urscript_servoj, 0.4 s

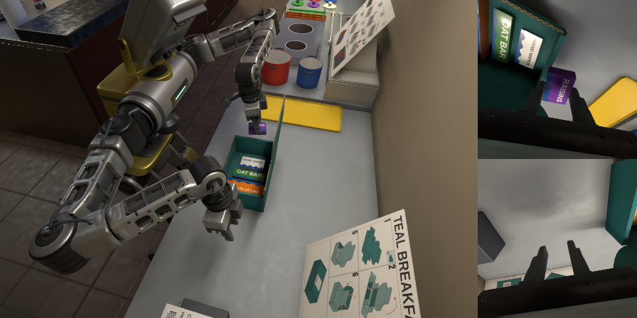R joints 97 82 -85 126 90 -91 43, 370 -327 126, 21 0 -98, -2 100 0, 36. L joints 109 30 -97 126 94 -87 109, 345 79 121, 20 5 -98, -24 97 1, 43. Torso joints 316. Base. Camera 476 -637 753, -18 64 -74, 96 27 0
servoj([1.7001, 1.4272, -1.4785, 2.1985, 1.5718, -1.5846, 0.7488]) # right
rq_move(173) # right
servoj([1.9056, 0.5261, -1.6876, 2.2003, 1.6353, -1.5183, 1.8961]) # left
rq_move(156) # left
set_torso([0.316])
set_base([0.000, 0.000, 0.0000])

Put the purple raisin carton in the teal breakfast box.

servoj([1.8432, 0.2668, -1.6991, 2.0383, 1.5749, -1.4539, 1.8054]) # left
rq_move(161) # left
